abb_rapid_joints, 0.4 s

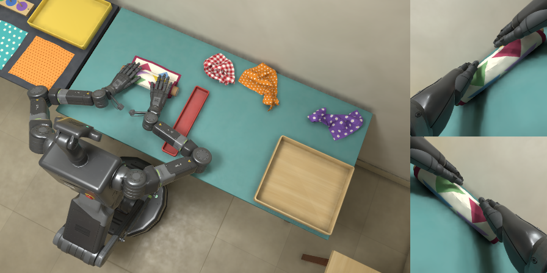R joints 66 37 -81 120 -4 -71 79, 539 -57 4, 51 11 -86, 84 18 52, 29, tips 55 104 74, 26 144 97, 4 153 102, -18 145 97, -39 122 86. L joints 57 45 -70 123 -3 -64 72, 540 107 3, 50 -11 -86, -84 18 -51, 29, tips 56 -104 74, 27 -143 97, 4 -153 102, -18 -145 98, -40 -121 87. Torso joints 187. Base. Camera -1 -554 1626, 26 11 -96, 42 -91 1
T_ROB_R: MoveAbsJ [66.1,37.5,-81.2,120.2,-4.0,-70.6,78.8], vmax, fine, tool0;
T_ROB_R: g_MoveTo 29.4;
T_ROB_R: Set_thumb [55.1,103.9,74.1];
T_ROB_R: Set_index [26.5,143.7,96.7];
T_ROB_R: Set_middle [4.4,153.1,101.5];
T_ROB_R: Set_ring [-17.7,144.9,97.4];
T_ROB_R: Set_little [-39.4,122.1,86.5];
T_ROB_L: MoveAbsJ [56.5,44.9,-69.8,122.5,-2.7,-63.5,71.7], vmax, fine, tool0;
T_ROB_L: g_MoveTo 29.1;
T_ROB_L: Set_thumb [55.5,-104.0,74.5];
T_ROB_L: Set_index [26.6,-142.9,97.2];
T_ROB_L: Set_middle [4.1,-153.2,101.9];
T_ROB_L: Set_ring [-17.8,-144.7,97.7];
T_ROB_L: Set_little [-39.7,-121.4,87.3];
Set_torso [187.3];
Set_base [0.0,0.0,0.0];

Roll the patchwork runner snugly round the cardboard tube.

T_ROB_R: MoveAbsJ [69.8,35.8,-80.3,113.0,0.4,-65.5,77.2], vmax, fine, tool0;
T_ROB_R: g_MoveTo 29.5;
T_ROB_R: Set_thumb [55.6,103.9,74.7];
T_ROB_R: Set_index [26.4,143.7,96.6];
T_ROB_R: Set_ring [-17.8,145.0,97.3];
T_ROB_R: Set_little [-39.6,123.8,84.0];
T_ROB_L: MoveAbsJ [60.3,42.1,-68.5,115.3,2.0,-60.3,69.0], vmax, fine, tool0;
T_ROB_L: Set_thumb [55.6,-104.0,74.9];
T_ROB_L: Set_index [26.6,-143.3,96.8];
T_ROB_L: Set_middle [4.0,-153.3,101.8];
T_ROB_L: Set_ring [-17.6,-143.7,98.3];
T_ROB_L: Set_little [-40.3,-123.0,84.9];
Set_base [0.1,0.0,0.0];
